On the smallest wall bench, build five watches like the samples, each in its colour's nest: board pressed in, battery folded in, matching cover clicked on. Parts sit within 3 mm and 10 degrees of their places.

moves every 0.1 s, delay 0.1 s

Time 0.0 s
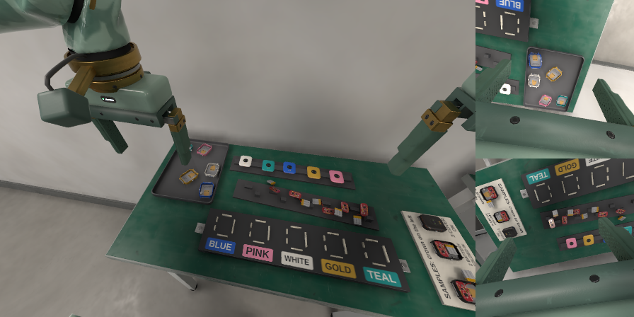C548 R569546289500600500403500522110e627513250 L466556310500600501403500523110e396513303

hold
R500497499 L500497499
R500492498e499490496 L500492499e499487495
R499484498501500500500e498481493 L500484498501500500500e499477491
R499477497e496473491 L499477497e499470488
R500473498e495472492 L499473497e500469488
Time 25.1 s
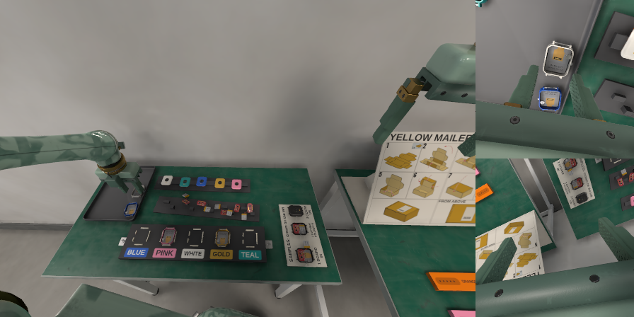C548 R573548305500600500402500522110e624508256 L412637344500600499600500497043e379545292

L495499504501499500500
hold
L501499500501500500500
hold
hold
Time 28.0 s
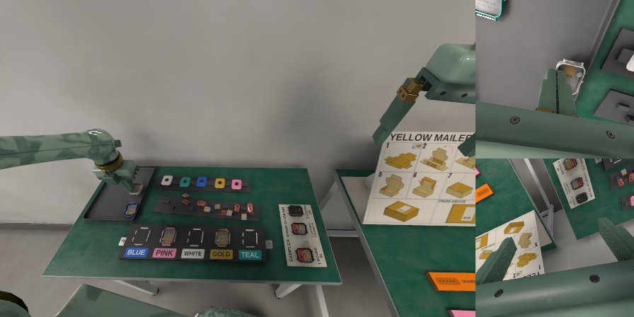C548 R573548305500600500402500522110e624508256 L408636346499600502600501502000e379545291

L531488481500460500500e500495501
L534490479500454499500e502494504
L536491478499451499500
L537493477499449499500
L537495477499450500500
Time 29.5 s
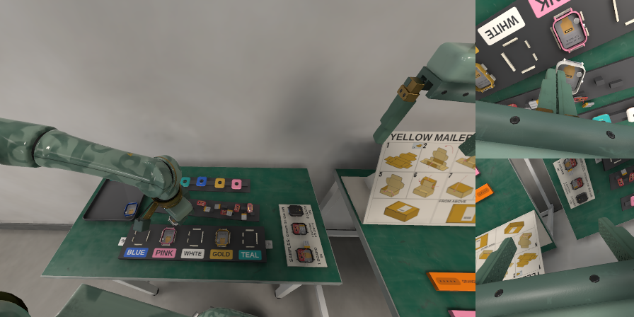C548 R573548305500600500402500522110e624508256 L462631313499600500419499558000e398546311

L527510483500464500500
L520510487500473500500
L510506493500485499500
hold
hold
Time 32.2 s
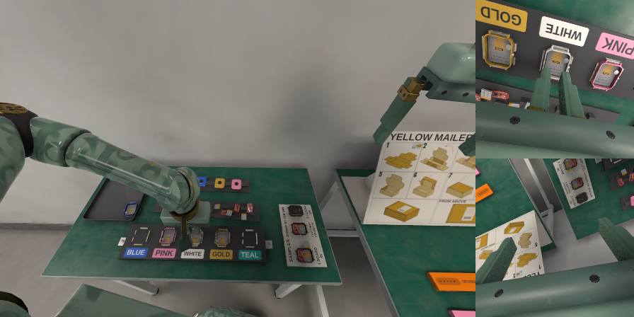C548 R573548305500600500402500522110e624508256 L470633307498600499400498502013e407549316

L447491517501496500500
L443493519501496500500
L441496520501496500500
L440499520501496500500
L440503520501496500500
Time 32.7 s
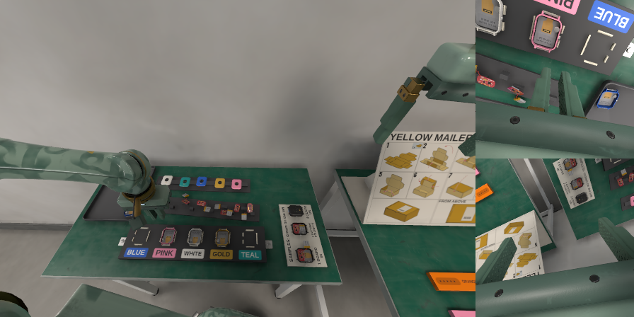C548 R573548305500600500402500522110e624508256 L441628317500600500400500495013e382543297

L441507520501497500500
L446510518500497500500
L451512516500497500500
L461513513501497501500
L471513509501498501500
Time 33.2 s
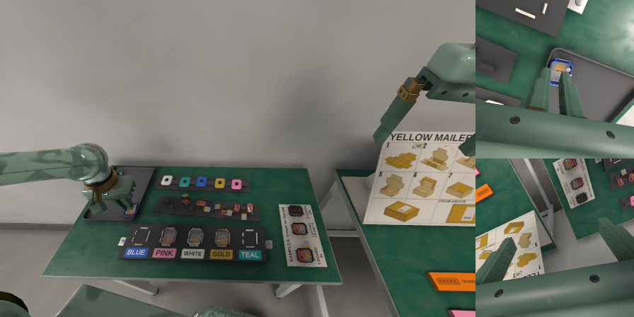C548 R573548305500600500402500522110e624508256 L414633326501600500401501489013e372542280

L485508505
hold
hold
hold
hold
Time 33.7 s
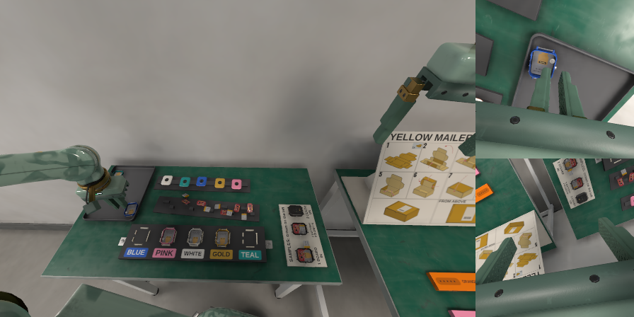C548 R573548305500600500402500522110e624508256 L408636328501600501401501488013e372543279

hold
hold
L501500500
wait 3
L500505499499500500500
L500510499498500500500
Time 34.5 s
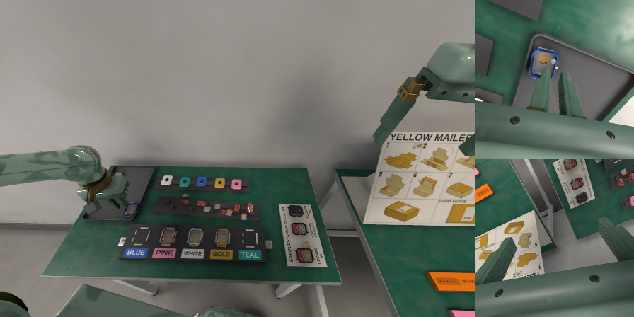C548 R573548305500600500402500522110e624508256 L408636328500600501401501488013e372543279

L500511499
L500510499499501499500
L500507499
L500505500500500500500
hold
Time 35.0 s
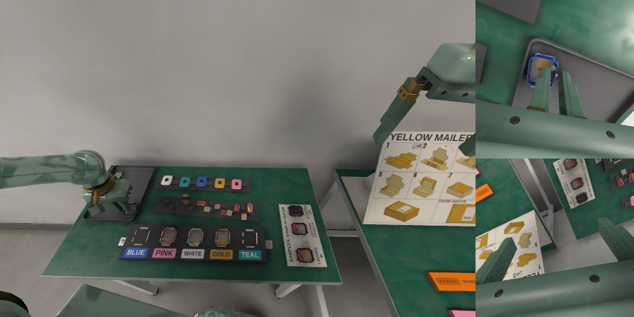C548 R573548305500600500402500522110e624508256 L408641328501600499401501489013e373544282

hold
hold
L500500499500500500488
hold
hold
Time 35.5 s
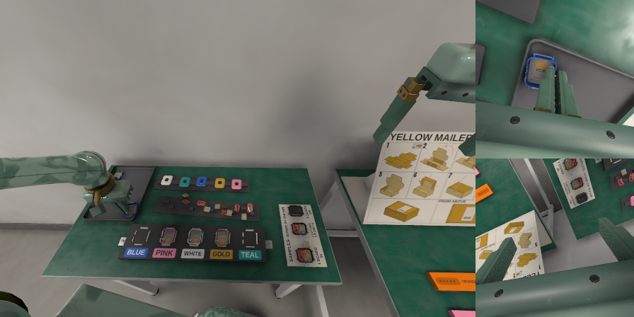C548 R573548305500600500402500522110e624508256 L408642328501600499401501488000e373544282

L500500500
hold
hold
L500497500
L500493500
L500488500
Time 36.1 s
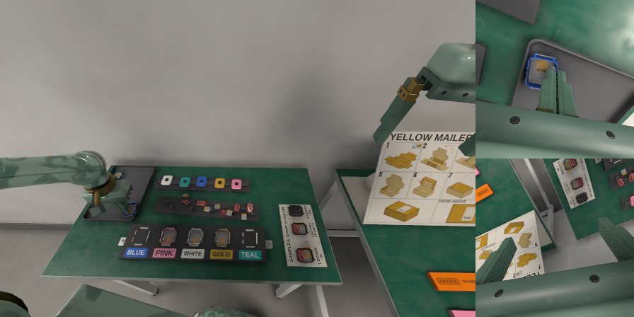C548 R573548305500600500402500522110e624508256 L408641328501600499401501489000e373544282

L500485498
L505485492500501500500
L512487485500503501500
L519489476500505501500
L525491468500506501500
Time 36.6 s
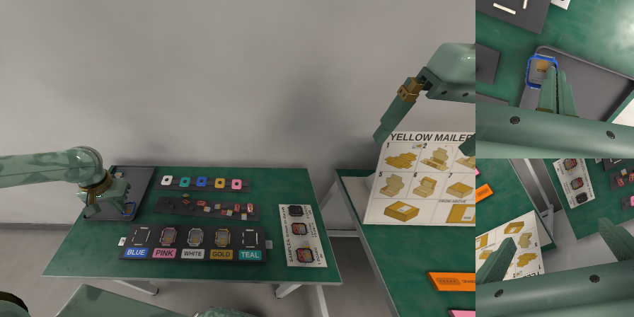C548 R573548305500600500402500522110e624508256 L412634324500600499400500491000e371543278

L527497464499506501500
L528502465499506501500
L523506471499505501500
L517508479500504501500
L509506488
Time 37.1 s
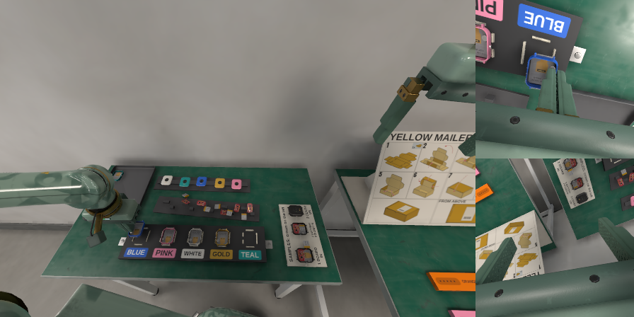C548 R573548305500600500402500522110e624508256 L424634308498600499400498501000e371543277

L503502496
hold
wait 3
L499500500
hold
hold
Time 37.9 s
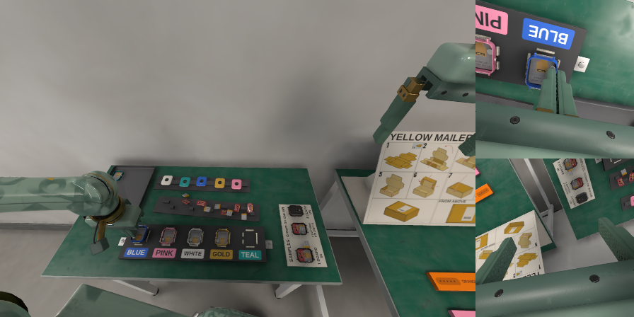C548 R573548305500600500402500522110e624508256 L426635306497600499400497502000e372544279

hold
L500502500
L501505499
L501507499
L500506500
L500505500
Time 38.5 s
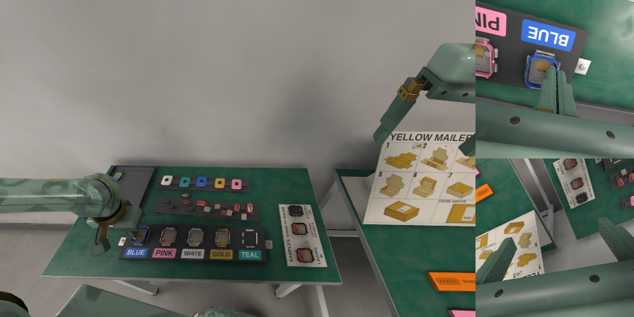C548 R573548305500600500402500522110e624508256 L426637306497600499400497502000e372545280

L500504500
hold
L500500500500500500512
hold
hold
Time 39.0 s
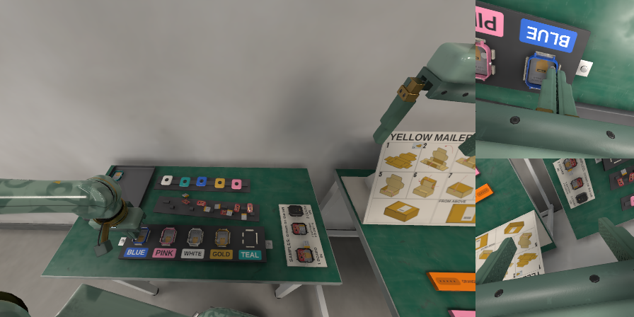C548 R573548305500600500402500522110e624508256 L426639306497600499400497502003e373545281

hold
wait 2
L500494499
L500489499
L500488500
L499489501
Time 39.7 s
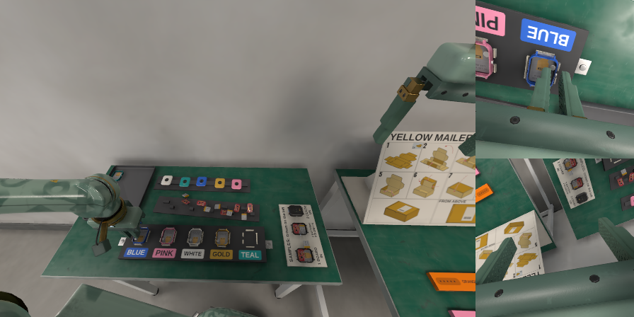C548 R573548305500600500402500522110e624508256 L426638306497600499400497502013e372545279

L494488508
L489487517500501500500
L482488528
L476489538500501500500
L471491545500501499500
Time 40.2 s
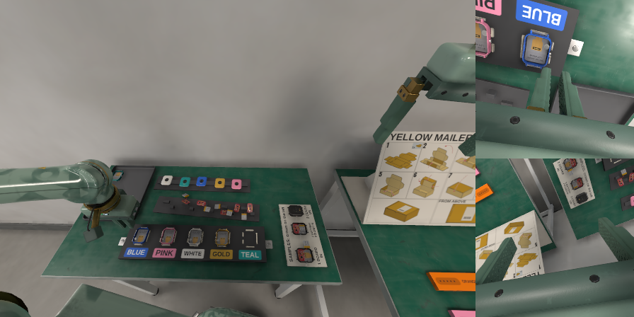C548 R573548305500600500402500522110e624508256 L423632311498600499400498503013e371543277

L469494550500501499500
L468497551500501499500
L468500551500502500500e511499524
L468504551501502500500e514499528
L468507551
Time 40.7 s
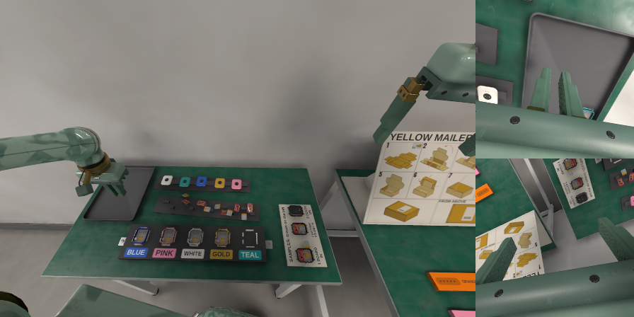C548 R573548305500600500402500522110e624508256 L406629338499600498400500506013e374542283

L470511547501501500500
L474513541
L480514532501501500500
L485514523
L492510512
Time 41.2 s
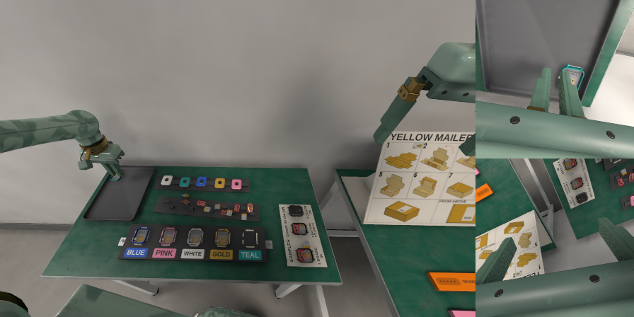C548 R573548305500600500402500522110e624508256 L392633361500600498400501508013e384546298

L497504504
hold
hold
L500505499
L499509500501499501500
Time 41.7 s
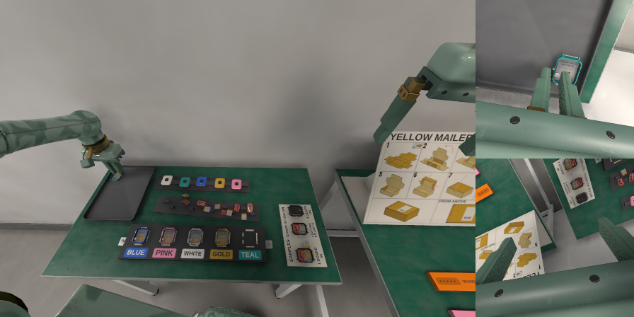C548 R573548305500600500402500522110e624508256 L389636364500600499400500508013e387548301

L500510500
L500509499
L500507499
L500504500
L500502500
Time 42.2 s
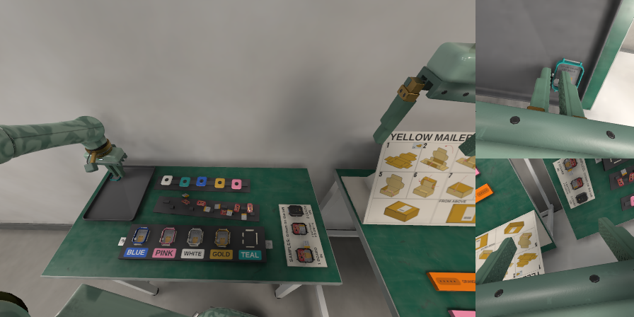C548 R573548305500600500402500522110e624508256 L389640364499600500400499507013e388550302

hold
hold
L500500499500500500488
hold
hold
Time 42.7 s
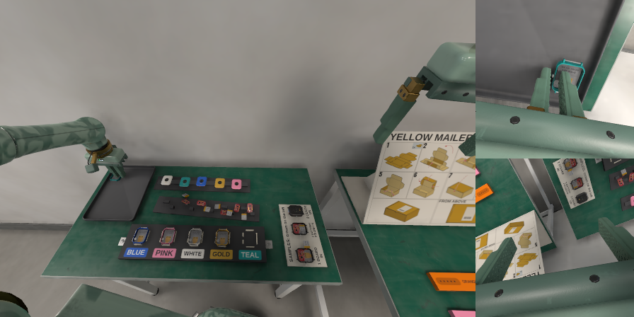C548 R573548305500600500402500522110e624508256 L389641364499600500400499507003e388551302

hold
hold
hold
L500497500
L500493500
L500488500
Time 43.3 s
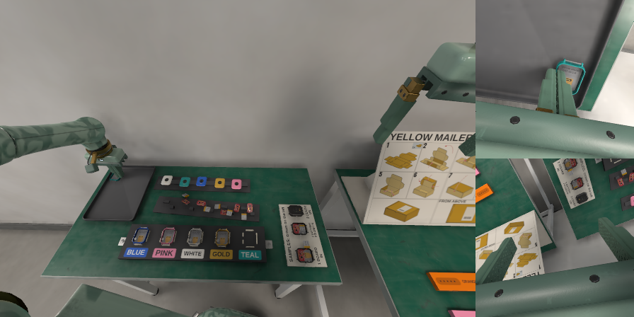C548 R573548305500600500402500522110e624508256 L389641364499600500400499507000e388550302

L501485499500501500500
L510485495500507500500
L520487489500515500500
L533488483500525500500
L543489478499533500500
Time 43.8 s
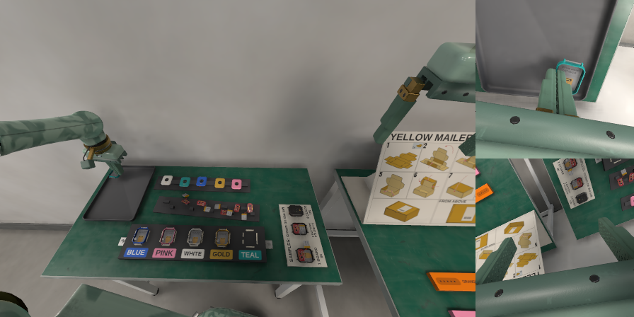C548 R573548305500600500402500522110e624508256 L393634362499600500402499517000e385547299

L553490474499540500500e496492496
L559491471499544500500
L561492469499546500500
L561494469499546500500
L560496469499545500500
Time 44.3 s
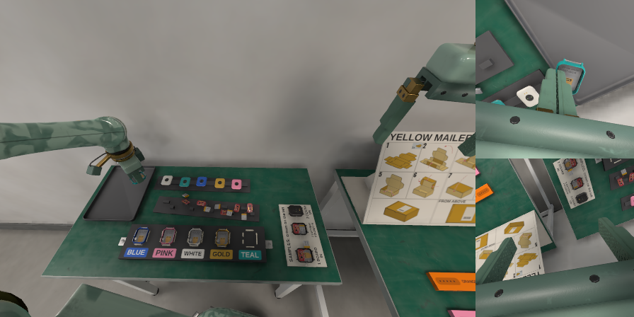C548 R573548305500600500402500522110e624508256 L417630350498600500431498572000e383544297

L562497469498546500500
L561498469498546500500e524501525
L561499469498545500500
L560499469498545500500
L560501470498545500500
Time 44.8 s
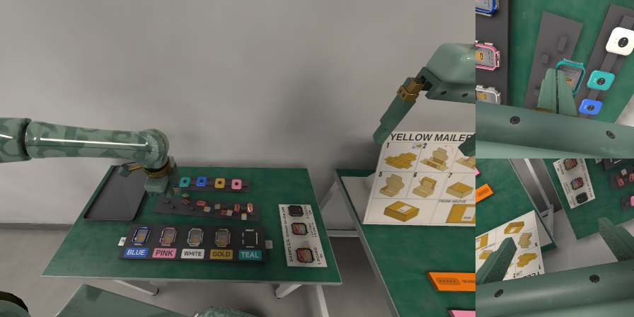C548 R573548305500600500402500522110e624508256 L448629334496600500506500600000e393545307

L560503470499545500500
L560504469498544500500
L559505469498544500500
L560506470498545500500
L556507472498542499500
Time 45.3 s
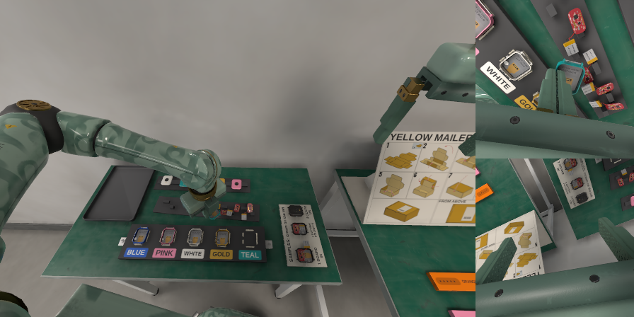C548 R573548305500600500402500522110e624508256 L479630319495600500577504564000e418550321

L550508475498537499500
L539509480498529500500
L527509486499520500500
L514506492500510499500
L505502497500504499500
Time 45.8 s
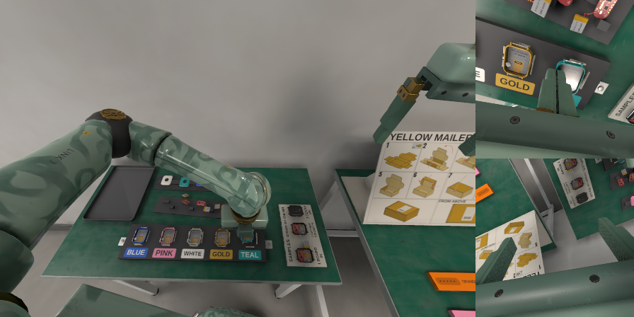C548 R573548305500600500402500522110e624508256 L505635306493600500600507500000e444557324

hold
hold
L499502500500500499500
L499505501499500498500
L499507500499500498500
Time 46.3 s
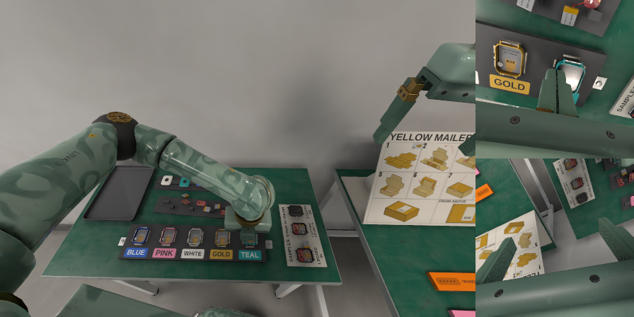C548 R573548305500600500402500522110e624508256 L507636305494600501600506496000e445558324

L500507500
L500505500
L500503500
L500502500
L500501499500500500512
